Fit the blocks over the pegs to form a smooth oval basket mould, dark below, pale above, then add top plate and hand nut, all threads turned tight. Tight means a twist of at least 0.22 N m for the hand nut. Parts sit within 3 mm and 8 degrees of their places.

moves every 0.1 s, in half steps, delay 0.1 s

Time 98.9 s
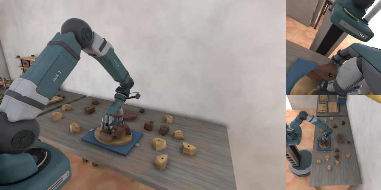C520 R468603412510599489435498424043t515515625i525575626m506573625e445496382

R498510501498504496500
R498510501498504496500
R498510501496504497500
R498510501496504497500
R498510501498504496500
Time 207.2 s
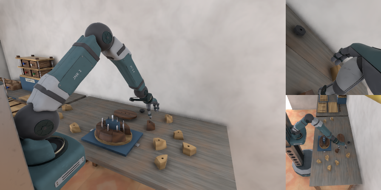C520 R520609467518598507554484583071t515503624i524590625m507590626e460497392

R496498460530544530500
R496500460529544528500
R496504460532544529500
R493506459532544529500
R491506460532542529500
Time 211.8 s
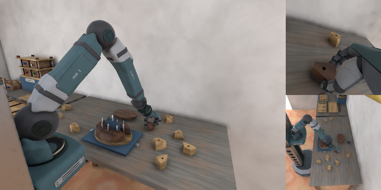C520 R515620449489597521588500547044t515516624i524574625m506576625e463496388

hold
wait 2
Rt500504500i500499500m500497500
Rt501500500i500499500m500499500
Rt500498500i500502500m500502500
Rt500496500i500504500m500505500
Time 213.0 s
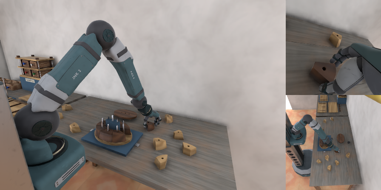C520 R515620449489598519588500548057t515511624i524583626m507583625e463496388

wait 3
R500494500t500494500i500506500m500506500
R500490500
R497484499503504501500
R496482497506508504500
R496480497508510503500
R497480499508510503500
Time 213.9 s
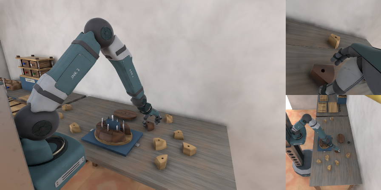C520 R515617449489597522589500546068t515505624i524589626m507589625e461494386

R497486499506508504500
R499492498506508504500
R500496500
R500498500
hold
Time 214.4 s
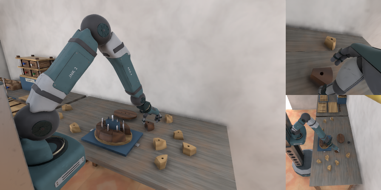C520 R514614449488595528592500539069t515505624i524589626m507589625e460492384

hold
R500504500t500505500i500496500m500495500
R500512500
R500520500t500505500i500496500m500495500
R500524500498500501500t500504500i500496500m500495500
R500522500t500504500i500496500m500495500
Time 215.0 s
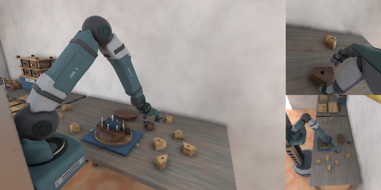C520 R514616449488595528592500539060t515509624i524585626m507584626e461493386

R500516500t500504500i500496500m500495500
Rt500504500i500495500m500495500
Rt500504500i500495500m500495500
Rt500504500i500495500m500494500
Rt500504500i500494500m500494500
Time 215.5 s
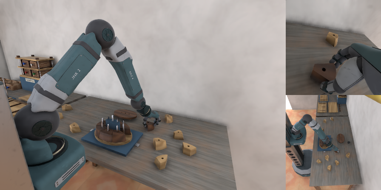C520 R514619449488595528592500539047t515515624i524578626m506577626e462495387

Rt500499500i500494500m500499500
Rt500503499i500499499m500498499
Rt500510498i499497499m500496498
Rt501517497i499495499m500493498
Rt501517498i499493499
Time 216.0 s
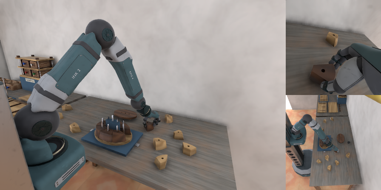C520 R514619449488595528592500539043t515516624i524575625m506574625e462495387

Ri499492499m500491498
hold
hold
R500496500t501516497
R500488500
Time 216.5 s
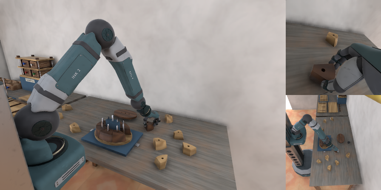C520 R514619449488595528592500539041t515518624i524574625m506573625e462495387

R500476500
R500466500
R500462500
R498462501
R498470501
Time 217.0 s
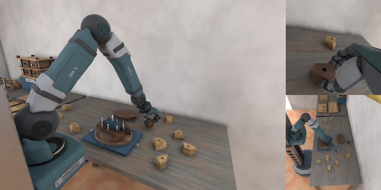C520 R514613449488595528592500539040t515518624i524575626m506572625e459492384

R500480500
R501492502
R501496502
hold
hold
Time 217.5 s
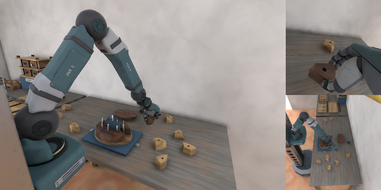C520 R514608449488595528592500539040t515518624i524575626m506571625e457489382

B499500500
B490500500
B475500500
B461500500
B453500501
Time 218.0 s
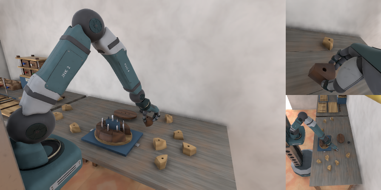C520 R512608443488595527592501539040t515518624i524575626m506571625e455489377

B453500501
B462500500
B477500500
hold
hold
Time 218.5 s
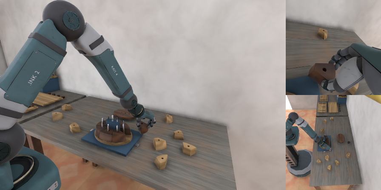C520 R504608425488595528592500539040t515518624i524575626m506571625e448489358

hold
hold
hold
hold
R495492498499496498500
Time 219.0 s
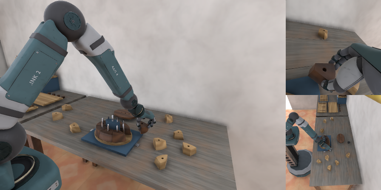C520 R505608425488595528592500539040t515518624i524575626m506571625e448489358

R485480496496494497500
R474466493496488496500
R464456491492484493500t502515497i498491498m500494498
R451442486489476492500
R443434484488472488500
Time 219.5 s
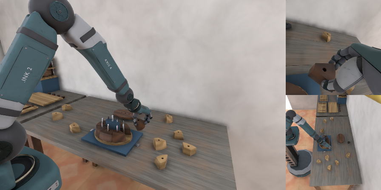C520 R499600423490597522587498549040t516519624i524575625m506571625e442485354

R439436481488470488500
R439446481488470488500
R447464484488474490500
R458484487490480494500
R473502491494486496500
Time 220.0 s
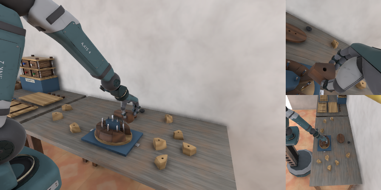C520 R484587418497599509572496570040t516519624i524575625m506571625e428477340

R485512496496492497500
R493514499
R498512501
R500508500
hold
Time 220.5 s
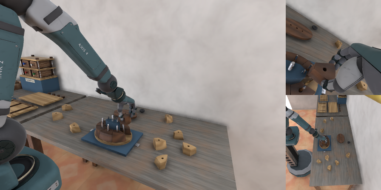C520 R482590417498600507568496573040t516519624i524575625m506571625e427476340

hold
hold
R500500500500498500500
R500504500499496498500
R503508501t500515497
R503510501499498498500
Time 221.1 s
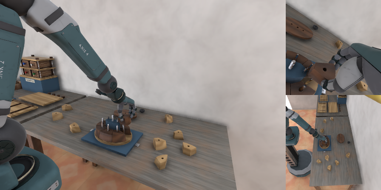C520 R481591416499600506567496574040t516519624i524575625m506571625e427477340

R502510499499498498500
R500510500
R500512500
R500512500
R500512500
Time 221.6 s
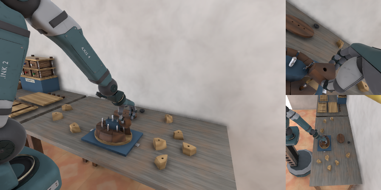C520 R482594417499600506566496575039t516519624i524575625m506571625e429477342

R500510500
R500512500
R502512499t500510498i499493499m501497499
R502512499
R500510500
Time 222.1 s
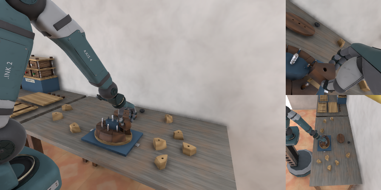C520 R482597417499600506566496575040t515518624i524575625m506571625e430478345

R500510500
R500512500
R499512498
R500512500
R500510500
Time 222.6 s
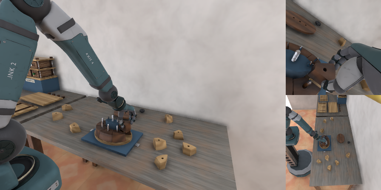C520 R482600416500600506566496575040t515518624i524575625m506571625e432479347

R500510500
R500512500
R500512500
R500500500t501512498
Rt501514498i498493499m500496499
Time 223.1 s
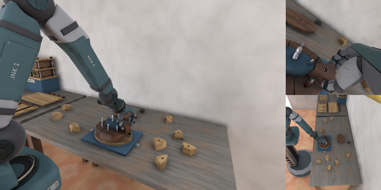C520 R482602416500600506566496575040t515518624i524574625m506571625e433480349

hold
Ri498492499
Rt501513498
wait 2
R500500500499498498500t501510499i499493499m500497499
R500500500496496497500
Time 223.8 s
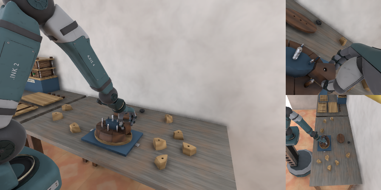C520 R482602417500600506566496575040t515518624i524575626m506572625e433480348

R501502502496494497500
R501502502496492496500
hold
R500502500501502502500t501513498m501496499
R501502497503508505500t501514497i499492498
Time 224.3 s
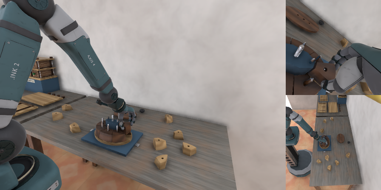C520 R482602417502600503562496578040t516518624i524575626m506571625e433480349

R501502497505510506500t501516497i499491498m500495499
R501502497505510506500
R501502497505512506500
R501502497505510506500
R501502497504508504500
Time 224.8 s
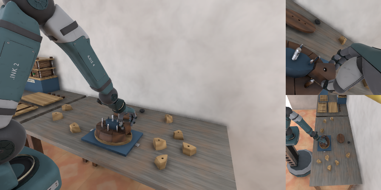C520 R482602416498600507569496572039t515518624i524575625m506571625e433480348

R502502499500502500500
R501502502496494497500
R501502502494492496500
R501502502496492496500
R501502502496494497500
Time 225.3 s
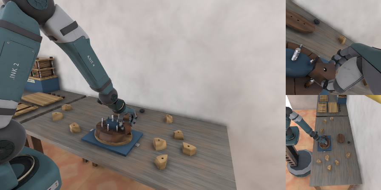C520 R482602416498600507569497572039t516518624i524575625m506571625e433480348

hold
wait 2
R501504502
R501508502
R500512500
R500518500
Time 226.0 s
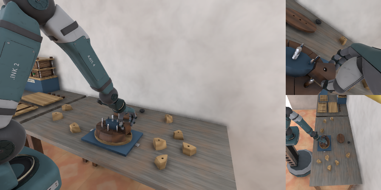C520 R482602416499600506567497574039t516518624i524574625m506571625e434480349

R501520502
R499520503
R500498500500500500500
R500494500
hold
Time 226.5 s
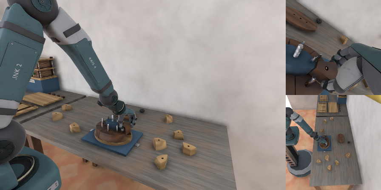C520 R482604416499600506567496574040t516518624i524574625m505572625e434481350

hold
hold
hold
R501500502497496499500t500513498i498492499m501495499
R501500502495494498500t500511499i498493499m501496499
R501500502494492496500
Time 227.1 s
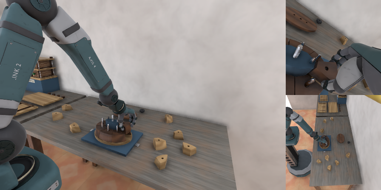C520 R482604417499600505566497575040t516518624i524575625m506572625e434481350

R501502502494490496500
R501502502m501496499
Rt499513498i498492499m501495499
R500502500502506504500t500515497i498491498m501495498
R501502497505510506500t499514498i498492499
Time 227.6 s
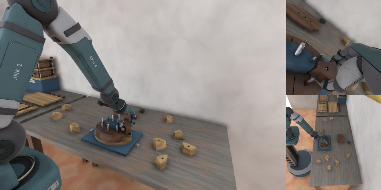C520 R482604417501600501562499579041t516518625i524575625m506572626e434481350

R501502497505512506500
R501500497505512506500t500515497i498491498
R501500497505512506500t501516497m501494498
R501500497505512506500
R499500498504508504500
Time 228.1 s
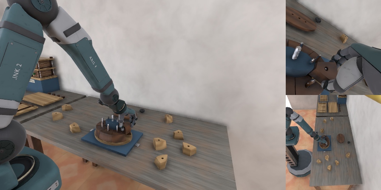C520 R482604416496600506570499572040t515518624i524575625m506572625e434481350

hold
R500500500497496499500
R499500503496490496500
R499500503496490496500
R499500503496492497500
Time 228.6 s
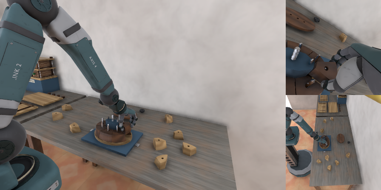C520 R482604416496600506570499572040t516518624i524575625m506572625e434481350

hold
R501500502499498498500
hold
R500500500500500500500
hold
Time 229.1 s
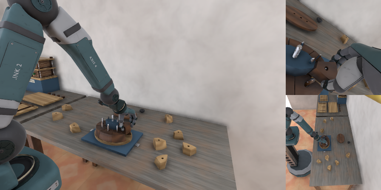C520 R482604416497600504567499574040t516518624i524575625m506572625e434481350

R500504500
R498508501
R498512501
R498516501
R500498500
hold
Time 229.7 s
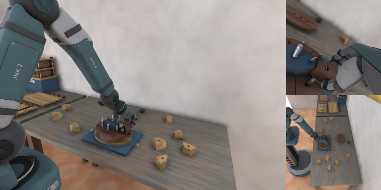C520 R482605417498600504567498574041t516517624i524574625m507572625e435481351

R500498500
hold
hold
hold
R500500500501504502500
R499500498504508504500
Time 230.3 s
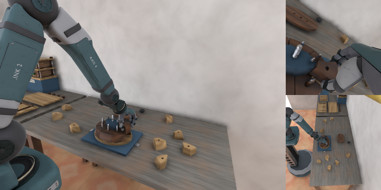C520 R482604416497600504567499574041t516518624i524575625m507573625e435481350

R499500498505510506500
R501500497505512506500
R501502497505512506500
R499502498505510506500
R500502500501502502500
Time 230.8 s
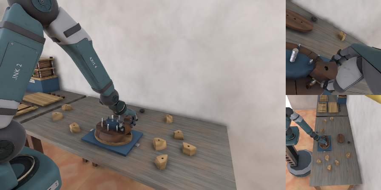C520 R482604416492599509574500567041t515517624i524575625m507573625e435481350

R501502502497494499500
R499500503496490496500
R499500503495488494500
R499500503495486494500
R500500504493486495500
